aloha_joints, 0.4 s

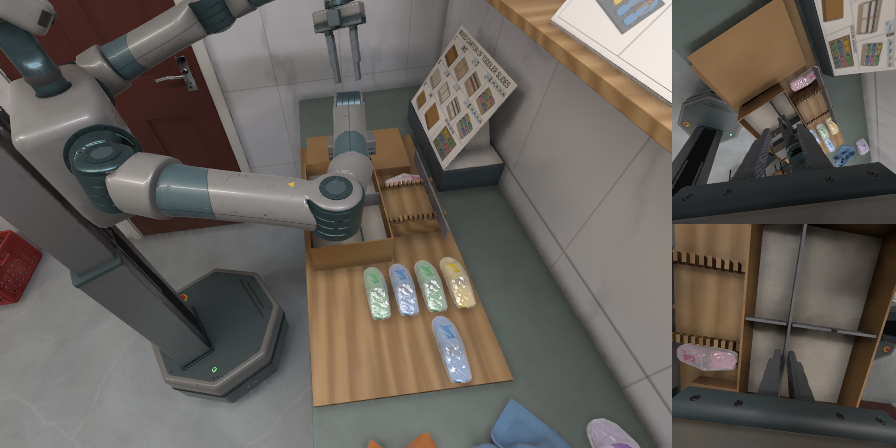R joints 81 49 -84 103 -96 91 -6, 604 -287 930, 0 0 -100, -87 50 0, 13. L joints 105 -8 -87 36 -61 92 -95, 695 -164 1189, -14 -37 -92, 61 -77 21, 48. Torso joints 722. Base. Camera 169 -900 1631, 33 56 -76, 81 -58 -8
[1.841, -0.145, -1.513, 0.630, -1.062, 1.614, -1.663, 0.37, 1.412, 0.847, -1.464, 1.797, -1.680, 1.581, -0.104, 0.10, 0.722, 0.000, 0.000, 0.000]

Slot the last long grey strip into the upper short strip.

[1.841, -0.145, -1.513, 0.631, -1.062, 1.613, -1.663, 0.37, 1.450, 0.848, -1.444, 1.805, -1.644, 1.623, -0.099, 0.10, 0.722, 0.000, 0.000, 0.000]
